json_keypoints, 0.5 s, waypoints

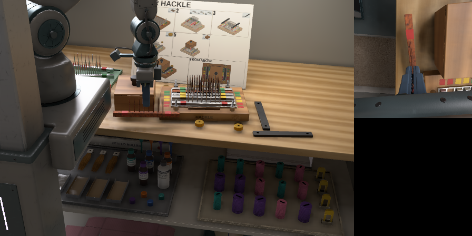R 306 -193 80, 0 0 -100, 99 16 0, 2. Base. Camera -883 -466 716, 86 13 -49, 16 -99 2
{"arm": {"points": [306.1, -192.3, 200.2, 294.9, -194.4, 80.3, 316.3, -190.9, 80.2]}, "base": [0.0, 0.0, 0.000]}

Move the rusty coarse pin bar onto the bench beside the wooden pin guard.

{"arm": {"points": [305.7, -192.7, 172.4, 295.7, -194.7, 52.5, 315.4, -191.4, 52.4]}}
